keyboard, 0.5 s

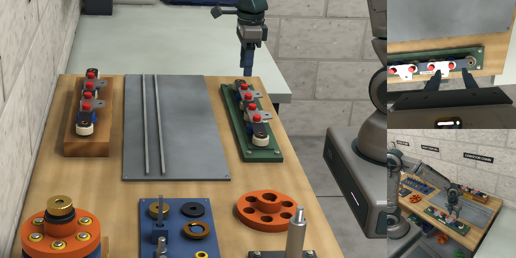R 165 596 1575, 0 100 0, -8 0 100, 51. Base. Camera 698, 2 44 90, 100 -5 0

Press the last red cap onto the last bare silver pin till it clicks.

> r77 z19
